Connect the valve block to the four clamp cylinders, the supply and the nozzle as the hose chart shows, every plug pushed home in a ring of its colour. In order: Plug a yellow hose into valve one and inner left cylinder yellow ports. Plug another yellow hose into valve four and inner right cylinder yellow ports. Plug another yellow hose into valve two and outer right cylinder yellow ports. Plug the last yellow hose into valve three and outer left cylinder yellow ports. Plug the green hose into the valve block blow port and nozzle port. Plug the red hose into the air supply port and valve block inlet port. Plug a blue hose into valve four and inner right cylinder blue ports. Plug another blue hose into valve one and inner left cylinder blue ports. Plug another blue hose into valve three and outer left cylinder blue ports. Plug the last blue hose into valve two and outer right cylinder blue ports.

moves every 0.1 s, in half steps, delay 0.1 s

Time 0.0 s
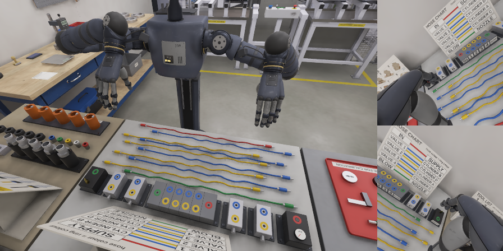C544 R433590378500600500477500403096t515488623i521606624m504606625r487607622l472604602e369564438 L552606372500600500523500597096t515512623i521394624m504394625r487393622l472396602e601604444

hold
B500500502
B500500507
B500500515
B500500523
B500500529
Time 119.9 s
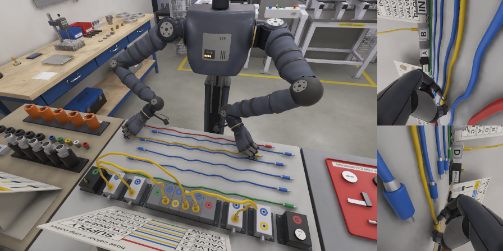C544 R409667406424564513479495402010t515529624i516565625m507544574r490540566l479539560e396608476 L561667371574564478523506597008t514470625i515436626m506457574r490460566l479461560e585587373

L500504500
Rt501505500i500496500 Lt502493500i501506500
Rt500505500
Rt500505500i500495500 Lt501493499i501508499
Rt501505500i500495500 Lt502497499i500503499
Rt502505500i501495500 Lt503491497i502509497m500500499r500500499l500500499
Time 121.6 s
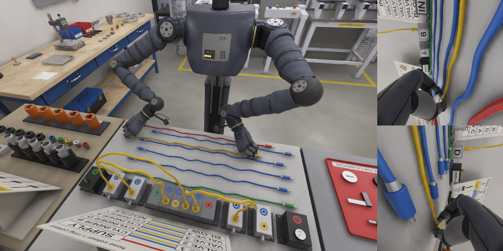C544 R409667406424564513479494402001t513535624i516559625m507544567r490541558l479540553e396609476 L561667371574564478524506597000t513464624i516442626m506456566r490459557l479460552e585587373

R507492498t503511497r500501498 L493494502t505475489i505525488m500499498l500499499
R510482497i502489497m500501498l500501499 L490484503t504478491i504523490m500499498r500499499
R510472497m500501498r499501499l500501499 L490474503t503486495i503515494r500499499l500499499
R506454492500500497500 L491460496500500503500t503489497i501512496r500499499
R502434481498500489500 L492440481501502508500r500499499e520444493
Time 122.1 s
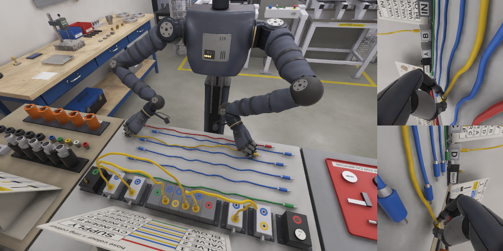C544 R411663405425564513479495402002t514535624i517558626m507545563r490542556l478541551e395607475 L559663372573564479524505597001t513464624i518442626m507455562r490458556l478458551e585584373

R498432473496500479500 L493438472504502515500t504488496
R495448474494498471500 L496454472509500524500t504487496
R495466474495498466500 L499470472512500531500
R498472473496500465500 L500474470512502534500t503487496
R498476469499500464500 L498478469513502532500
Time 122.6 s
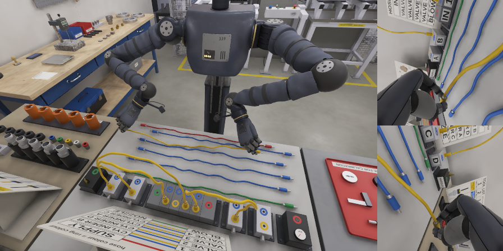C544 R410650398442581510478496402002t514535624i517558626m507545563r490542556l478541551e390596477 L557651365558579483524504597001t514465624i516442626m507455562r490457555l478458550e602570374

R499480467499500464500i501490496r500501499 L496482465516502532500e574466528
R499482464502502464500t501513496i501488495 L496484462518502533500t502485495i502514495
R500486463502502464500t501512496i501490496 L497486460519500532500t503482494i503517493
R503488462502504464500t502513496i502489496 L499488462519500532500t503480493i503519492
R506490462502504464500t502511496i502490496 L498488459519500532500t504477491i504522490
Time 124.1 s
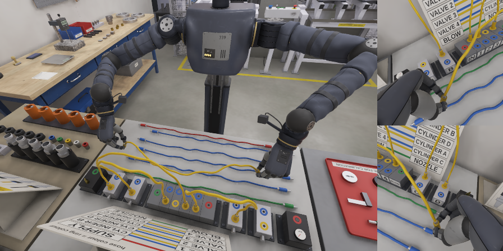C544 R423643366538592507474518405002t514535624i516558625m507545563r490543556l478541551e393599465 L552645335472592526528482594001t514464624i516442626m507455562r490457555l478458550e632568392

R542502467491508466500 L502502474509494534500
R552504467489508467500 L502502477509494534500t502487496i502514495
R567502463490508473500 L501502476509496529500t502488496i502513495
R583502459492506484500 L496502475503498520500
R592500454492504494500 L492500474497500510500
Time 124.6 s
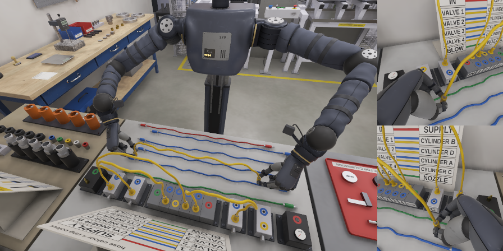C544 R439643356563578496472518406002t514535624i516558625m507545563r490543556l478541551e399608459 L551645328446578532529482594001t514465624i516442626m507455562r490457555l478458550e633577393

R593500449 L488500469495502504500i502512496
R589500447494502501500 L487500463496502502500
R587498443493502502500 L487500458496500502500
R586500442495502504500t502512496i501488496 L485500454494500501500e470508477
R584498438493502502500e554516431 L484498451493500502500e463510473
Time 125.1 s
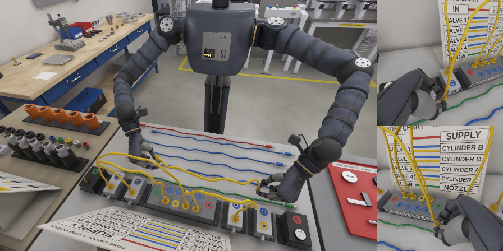C544 R463643341563577490470513405001t514535624i516558625m507545563r490543556l478541551e412616441 L548645318443577529531487594001t514465624i516442626m507455562r490457555l478458550e626581388

R574500438493502502500t502511497i502490497 L485498446493500502500
R557498440493502502500t502513495i502487495 L485500446493500502500
R536506452494502501500t503516494i503484494 L487506453494500501500
R512514467494502501500t503518494i503482493 L490514463494500501500
R500514483t503516495i503484494 L492514477
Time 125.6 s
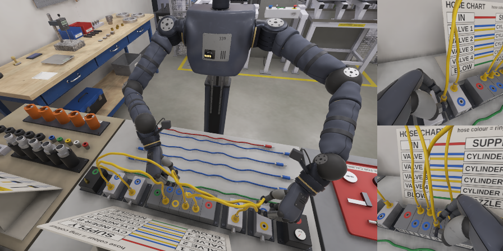C544 R479644325562578486469508405001t514536624i516558625m507545563r490543556l478541551e424617429 L544646304442577526531492595001t514465624i516442626m507455562r490457555l478458550e615587382

Rt502513496i502486495l500501500 L496508492497500500500
R500502500499500502500t502510497i502489497
hold
R500498500i502489496
hold
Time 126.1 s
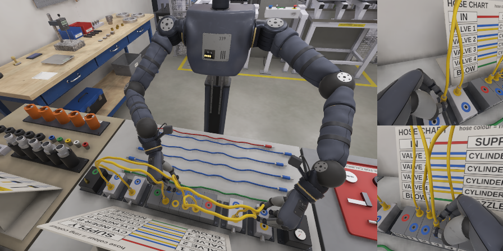C544 R479646324561578485468506405001t514536624i517559626m507545563r490543556l478542551e425618428 L543648302441577524532494595001t514465624i516442626m507455562r490457555l478458550e614588382

Lt501488496
R497498500
hold
hold
hold
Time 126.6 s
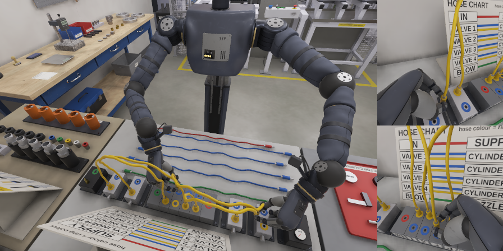C544 R478645324561578485468506405001t514535624i517558625m507545563r490543556l478542551e425618428 L543648302441577524532494595001t513465624i516442626m507455562r490457555l478458550e614588382

hold
hold
hold
hold
R502500501500506500500
R500500503500514500500
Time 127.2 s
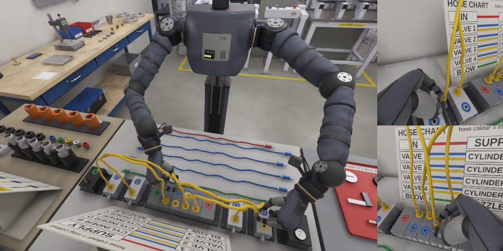C544 R478645324560578484467506406001t514535624i517558625m507545563r490543556l478542551e425618429 L543648302441577524532494595001t513465624i516442626m507455562r490457555l478458550e614588382

R502500504499524502500
R502498504499530502500
R504500505499534502500t501512496i501488496
R505500504499534502500t501511496i501489496
R503500502500534503500t501513495i502487495e525516496 L501500498
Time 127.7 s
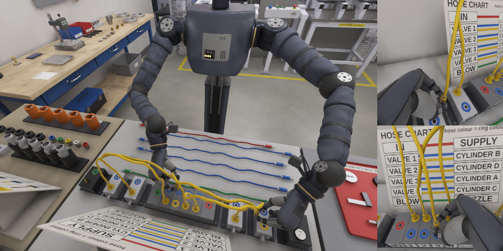C544 R479645324553578467442505418001t514535624i516559625m507545563r490543556l478542551e430623430 L543648302441577524532494595001t513465624i516442626m507455562r490457555l478458550e614588382

R501498498500534503500t502516495i503484494 L502500497
R501500496499534502500t502514496i502486495 L504498495
R503500492499534502500t502512497i502488496 L505498494
R503500490500534503500t502511497i502489497 L508500493
R501500488500534503500t502513495i502487495 L509502492
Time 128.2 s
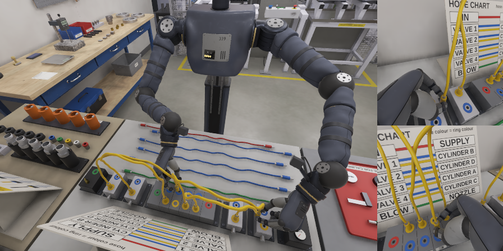C544 R478645322540579453421504438001t514536624i516559625m507545563r490543556l478542551e439627427 L544647301441577524532494595001t513465624i516442626m507455562r490457555l478458550e613589381

R501502486500534503500t502511497i502488496 L510500490
R500504483502532501500 L510500490
R502506484502532501500i502489496e543488472 L508502489
R501506486500534503500t502511496i501489496 L508502489
R501504486500530503500 L508500489
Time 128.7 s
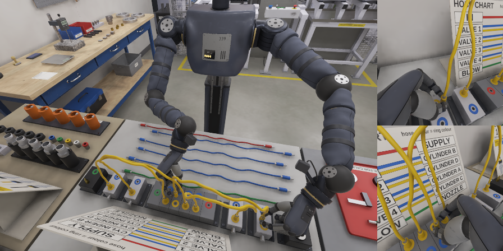C544 R478646318523580444406503466001t514535624i517558625m507545563r490543556l478542551e452625421 L547648298441577524532494595001t513465624i516442626m507455562r490457555l478458550e610590380

R501506488502524501500 L510500490
R500506490502514501500 L508500493
R498504489499506502500 L505500494
hold
hold
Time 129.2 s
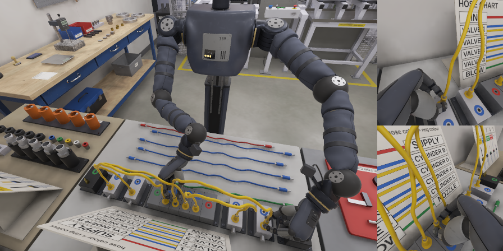C544 R477648314513580441402501481001t514535624i516558625m507545563r490543556l478542551e458623417 L549648295441577524532494595001t513465624i516442626m507455562r490457555l478458550e608590380

hold
hold
hold
hold
R500502500
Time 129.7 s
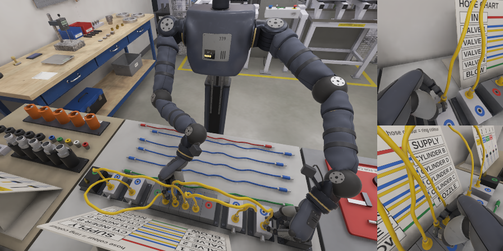C544 R477648315513580441402501481001t514535624i516558625m507545563r490543556l478542551e458623417 L549648295441577524532494595001t513465624i516442626m507455562r490457555l478458550e608590380

R502502501
hold
hold
R500500500
hold
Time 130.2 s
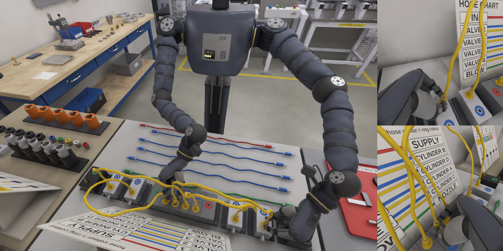C544 R478648315513580442402501481001t514535624i516558625m507545563r490543556l478542551e458623417 L549648295441577524532494595001t513465624i516442626m507455562r490457555l478458550e608590380

hold
hold
hold
hold
hold
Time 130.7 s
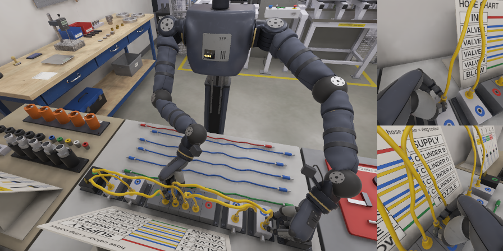C544 R478648315513580442402501481001t514535624i516558625m507545563r490543556l478542551e458623417 L549648295441577524532494595001t513465624i516442626m507455562r490457555l478458550e608590380

Lt500488496i502513495
hold
hold
hold
hold
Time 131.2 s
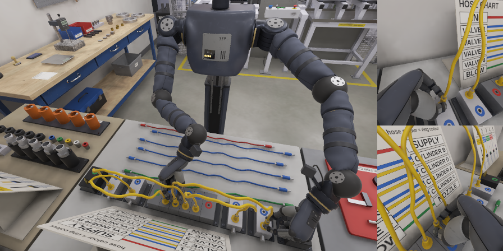C544 R478648315513580441402501481001t514535624i516558625m507545563r490543556l478542551e458623417 L549648295441577524532494595001t512465624i516442625m507455562r490457555l478458550e608590380

Lt503488497
hold
hold
hold
hold
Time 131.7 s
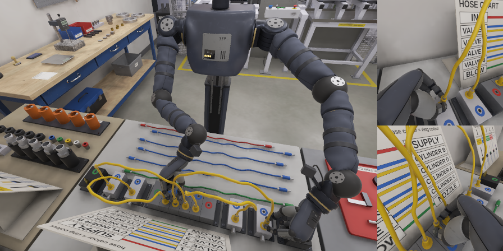C544 R478648315513580441402501481001t514535624i516558625m507545563r490543556l478542551e458623417 L549648295441577524532494595001t512465625i516443625m507455562r490457555l478458550e608590380

hold
hold
hold
hold
hold
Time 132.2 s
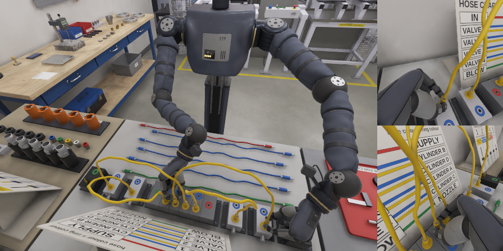C544 R478648315513580441402501481001t514535624i516558625m507545563r490543556l478542551e458623417 L549648295441577524532494595001t512465625i516443625m507455562r490457555l478458550e608590380

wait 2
R498500499 L500500503t503487496i502511496
R498502499 L500502503
R497506500 L500506503
R499510502 L499508502
R499510502 L500510500
R500508500501500498500 L500508500
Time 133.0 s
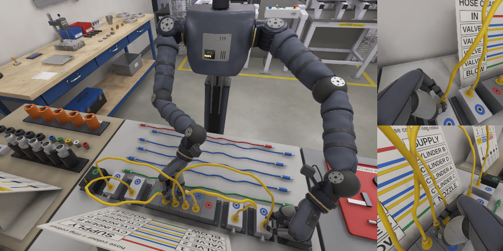C544 R477649315513580441402501481001t514535624i516558625m507545563r490543556l478542551e458623418 L549649296441577524532494595001t513465624i516442625m507455562r490457555l478458550e608591380

R500508500t502513496i501488496 L500506500
R500506500t503516495i502485495 L500506500t503485496i502513496
Rt503518494i503483494 Lt503483494i502515494
Rt503521493i503480492 Lt504481493i503518493
Rt503523491i503477490 Lt504479492i504520492
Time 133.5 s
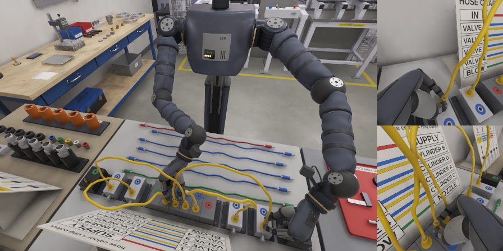C544 R477650315513580442402502481001t514536624i516558625m507545563r490543556l478542551e458623418 L549650296441577524532495595001t513465624i516442625m507455562r490457555l478458550e608592380

Rt504526490i505475489 Lt504476490i504522490
Rt504526489 Lt503474489i501525488
Ri502475488
Lt505475490
Lt506475490
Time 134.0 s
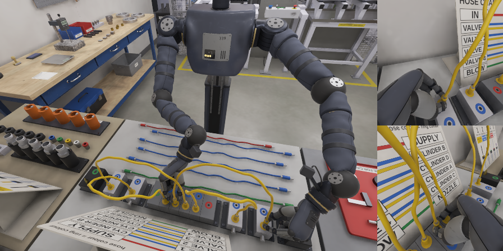C544 R477650315513580442402502480000t514536624i517558626m507545563r490543556l478542551e458623418 L549650296441577524532494595000t513464624i518443626m507455562r490457555l478458550e608592380

hold
hold
hold
Rt504527488i503473487 L501504498505496506500t506473488i503526487
Rt505528488 L504506495508492513500i503527487
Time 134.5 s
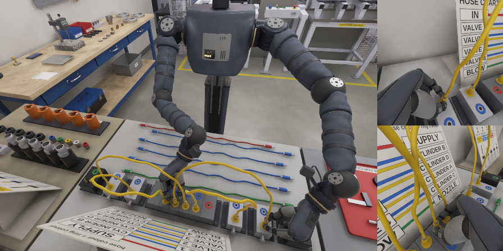C544 R477650315513580442402502480000t514537624i518558626m507545563r490543556l478542551e458623418 L549650296441577524531494595000t513464624i518443626m507455562r490457555l478458550e607592380

R498508499 L504508495503494510500t507472488
R498514499499500502500i504472486 L501512498499498504500
R496520499499500504500 L500516500496500502500
R496524499501500506500 L498520499494500501500
L498520499
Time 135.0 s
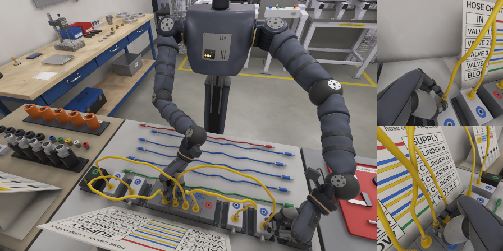C544 R477651315511579440402499480000t515536624i516558625m507545563r490543556l478542551e458624418 L550652295435573522528497596000t516464624i517443625m507455562r490457555l478458550e607595381

hold
hold
Lt502472488
hold
hold
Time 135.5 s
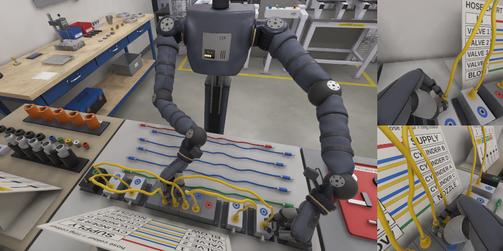C544 R477651315511579440402499480000t515536624i516558625m507545563r490543556l478542551e458624418 L550652295435573521528497596000t516464624i517443625m507455562r490457555l478458550e607595381

hold
hold
hold
hold
hold
